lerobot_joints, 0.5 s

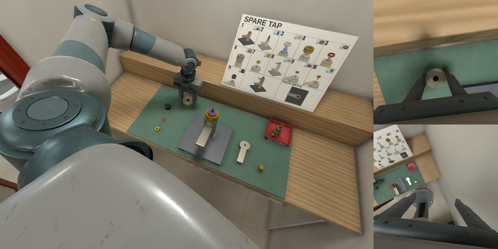R joints 164 18 -129 76 -32 109 -128, 463 -182 776, 4 -13 -99, -22 -97 12, 128. L joints 77 63 -109 94 -99 60 -126, 545 471 29, 0 0 -100, 34 -94 0, 59. Torso joints 854. Base. Head 44 56. Camera 106 52 718, 40 39 -83, 70 -72 0
{"right_j1.pos": 164.1, "right_j2.pos": 18.3, "right_j3.pos": -129.1, "right_j4.pos": 76.4, "right_j5.pos": -32.5, "right_j6.pos": 109.1, "right_j7.pos": -127.6, "right_grip.pos": 100, "left_j1.pos": 77.2, "left_j2.pos": 63.2, "left_j3.pos": -108.8, "left_j4.pos": 94.3, "left_j5.pos": -99.1, "left_j6.pos": 60.2, "left_j7.pos": -125.8, "left_grip.pos": 46, "t1.pos": 854.4, "forward.pos": 0.0, "left.pos": 0.0, "turn_left.pos": 0.0, "pan.pos": 44.2, "tilt.pos": 55.7}

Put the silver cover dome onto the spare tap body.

{"right_j1.pos": 164.1, "right_j2.pos": 18.3, "right_j3.pos": -129.2, "right_j4.pos": 76.4, "right_j5.pos": -32.5, "right_j6.pos": 109.1, "right_j7.pos": -127.7, "right_grip.pos": 100, "left_j1.pos": 87.3, "left_j2.pos": 67.2, "left_j3.pos": -105.4, "left_j4.pos": 106.5, "left_j5.pos": -96.4, "left_j6.pos": 73.0, "left_j7.pos": -119.9, "left_grip.pos": 38, "t1.pos": 854.4, "forward.pos": 0.0, "left.pos": 0.0, "turn_left.pos": 0.0, "pan.pos": 44.1, "tilt.pos": 55.6}
